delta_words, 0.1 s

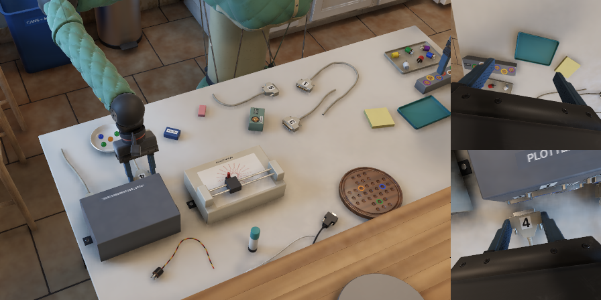R -169 1249 980, 15 94 -30, -90 0 -44, 54. L 752 1082 1313, 0 100 0, -89 0 -46, 110. Camera 1283, 4 75 66, 100 -5 0

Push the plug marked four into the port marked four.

R right 2 near 3 close 10 L right 0 tipaway 0
